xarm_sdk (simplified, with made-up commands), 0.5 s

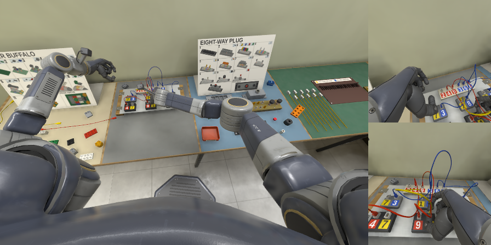R 574 246 66, 2 53 -85, 100 -8 -2, 0, tips 17 35 106, 22 54 109, 7 45 62, -10 43 56, -22 42 51. L 608 413 204, 17 -48 -86, -96 -26 -4, 19, tips 17 -23 106, 17 -70 107, 6 -44 74, -10 -40 66, -22 -39 60. Base. Camera 100 9 665, 49 4 -87, 9 -100 0
right.set_servo_cartesian([573.5, 246.4, 65.8, -178.4, -32.0, 84.6])
right.set_gripper_position(0)
right.move_thumb(17.1, 34.9, 105.9)
right.move_index(22.0, 54.3, 108.6)
right.move_middle(6.8, 45.4, 62.4)
right.move_ring(-10.0, 42.9, 55.7)
right.move_little(-21.8, 41.5, 50.7)
left.set_servo_cartesian([607.7, 413.0, 203.6, -177.2, -30.7, -76.3])
left.set_gripper_position(164)
left.move_thumb(16.9, -23.3, 106.2)
left.move_index(17.3, -70.0, 107.4)
left.move_middle(6.2, -43.6, 74.0)
left.move_ring(-9.8, -40.2, 66.2)
left.move_little(-21.7, -39.2, 59.6)
base.move(0.0, 0.0, 0.0)

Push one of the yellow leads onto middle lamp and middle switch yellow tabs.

right.set_servo_cartesian([574.9, 244.9, 62.6, -181.0, -26.7, 87.7])
right.set_gripper_position(3)
right.move_thumb(18.7, 43.2, 101.7)
right.move_index(20.7, 45.6, 102.4)
right.move_middle(6.8, 45.4, 62.3)
right.move_ring(-10.3, 42.3, 55.8)
right.move_little(-21.4, 41.5, 50.6)
left.set_servo_cartesian([607.7, 413.0, 203.5, -177.1, -30.8, -76.4])
left.set_gripper_position(160)
left.move_thumb(16.5, -23.8, 105.9)
left.move_index(17.2, -69.3, 107.4)
left.move_middle(5.4, -43.6, 74.2)
left.move_ring(-9.8, -40.2, 65.8)
left.move_little(-21.5, -39.2, 59.6)
